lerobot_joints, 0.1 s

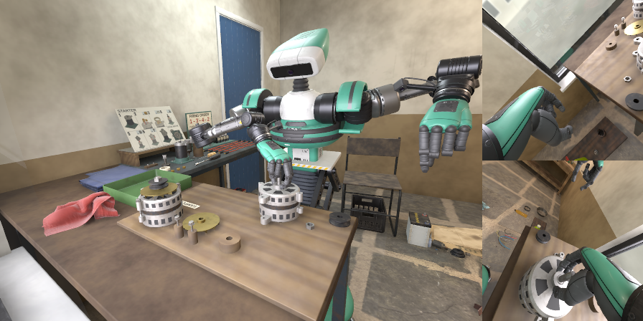R joints 76 32 -71 118 68 -68 10, 400 67 116, 3 1 -100, 32 95 2, 26, tips 15 24 125, 24 65 126, 6 66 126, -10 42 56, -22 41 51. L joints 63 116 -47 123 108 -53 0, 400 417 221, 0 1 -100, -98 21 0, 19, tips 15 -23 124, 15 -71 125, 6 -44 74, -10 -40 66, -21 -39 60. Torso joints 227. Base. Camera 1018 360 371, -79 -56 -25, -57 82 -5
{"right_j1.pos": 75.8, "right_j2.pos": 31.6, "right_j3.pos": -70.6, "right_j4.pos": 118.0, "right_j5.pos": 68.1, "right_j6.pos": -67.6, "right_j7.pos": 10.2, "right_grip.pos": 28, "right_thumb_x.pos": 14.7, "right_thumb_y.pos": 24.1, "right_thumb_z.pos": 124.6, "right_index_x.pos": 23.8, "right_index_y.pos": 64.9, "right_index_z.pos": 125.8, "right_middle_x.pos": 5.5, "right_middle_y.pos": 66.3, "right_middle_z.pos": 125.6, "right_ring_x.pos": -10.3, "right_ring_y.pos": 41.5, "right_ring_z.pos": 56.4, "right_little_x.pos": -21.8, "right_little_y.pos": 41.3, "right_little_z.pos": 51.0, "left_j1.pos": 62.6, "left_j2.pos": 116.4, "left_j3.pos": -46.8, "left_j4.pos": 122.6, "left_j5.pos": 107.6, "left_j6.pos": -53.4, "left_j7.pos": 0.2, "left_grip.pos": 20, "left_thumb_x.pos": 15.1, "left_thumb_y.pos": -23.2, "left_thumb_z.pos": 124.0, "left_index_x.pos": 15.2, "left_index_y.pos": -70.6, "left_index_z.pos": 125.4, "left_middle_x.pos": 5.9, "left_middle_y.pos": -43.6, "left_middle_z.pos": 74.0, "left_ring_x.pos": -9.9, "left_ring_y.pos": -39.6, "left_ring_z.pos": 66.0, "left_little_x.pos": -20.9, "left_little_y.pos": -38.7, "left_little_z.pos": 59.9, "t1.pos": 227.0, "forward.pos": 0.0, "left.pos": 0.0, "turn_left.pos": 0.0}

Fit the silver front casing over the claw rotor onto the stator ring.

{"right_j1.pos": 75.8, "right_j2.pos": 31.5, "right_j3.pos": -70.5, "right_j4.pos": 117.5, "right_j5.pos": 69.2, "right_j6.pos": -67.4, "right_j7.pos": 8.5, "right_grip.pos": 13, "right_thumb_x.pos": 16.5, "right_thumb_y.pos": 43.2, "right_thumb_z.pos": 119.6, "right_index_x.pos": 22.2, "right_index_y.pos": 54.2, "right_index_z.pos": 122.8, "right_middle_x.pos": 5.5, "right_middle_y.pos": 58.1, "right_middle_z.pos": 122.7, "right_ring_x.pos": -10.2, "right_ring_y.pos": 43.5, "right_ring_z.pos": 55.5, "right_little_x.pos": -21.4, "right_little_y.pos": 41.4, "right_little_z.pos": 50.7, "left_j1.pos": 62.5, "left_j2.pos": 116.4, "left_j3.pos": -46.8, "left_j4.pos": 122.6, "left_j5.pos": 107.6, "left_j6.pos": -53.4, "left_j7.pos": 0.2, "left_grip.pos": 20, "left_thumb_x.pos": 14.9, "left_thumb_y.pos": -22.8, "left_thumb_z.pos": 124.3, "left_index_x.pos": 15.0, "left_index_y.pos": -70.8, "left_index_z.pos": 125.3, "left_middle_x.pos": 5.8, "left_middle_y.pos": -43.5, "left_middle_z.pos": 73.9, "left_ring_x.pos": -10.0, "left_ring_y.pos": -40.0, "left_ring_z.pos": 65.4, "left_little_x.pos": -20.6, "left_little_y.pos": -38.6, "left_little_z.pos": 59.8, "t1.pos": 227.0, "forward.pos": 0.0, "left.pos": -0.1, "turn_left.pos": 0.0}
